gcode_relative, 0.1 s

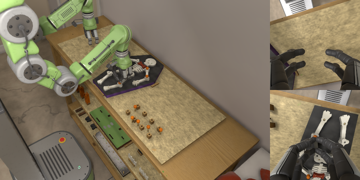R 463 -185 70, 0 0 -100, -21 98 0, 0, tips 18 -4 146, 18 9 146, -18 6 147, -18 -5 147. L 478 139 102, 1 0 -100, 29 96 1, 50, tips 19 33 132, 18 -33 132, -18 -33 132, -18 33 132. Base. Camera -20 -911 893, 42 55 -72, 80 -60 2

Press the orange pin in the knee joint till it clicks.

T1 G91 G1 X-0.1 Y0.0 Z-0.6
T2 G91 G1 X-0.5 Y0.1 Z0.3 A0.0 B0.0 C0.0 S49.6
